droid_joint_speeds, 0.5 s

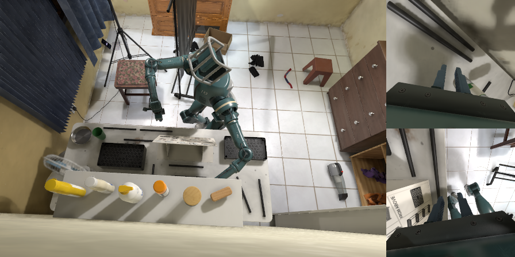R joints 101 14 -96 91 102 -89 93, 434 -8 148, -4 -4 -100, -29 -95 5, 32. L joints 88 86 -96 77 92 -60 73, 460 613 82, 37 6 -93, 92 -16 36, 22. Torso joints 283. Base. Camera 556 704 1582, -19 -34 -92, -89 45 2

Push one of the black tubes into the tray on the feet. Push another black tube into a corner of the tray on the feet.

[-0.19, -0.04, 0.07, -0.31, 0.20, -0.01, -0.15, 0.71, -0.03, -0.08, 0.05, -0.25, 0.20, -0.06, 0.41, 0.80, 0.000, 0.000, 0.000, 0.000]
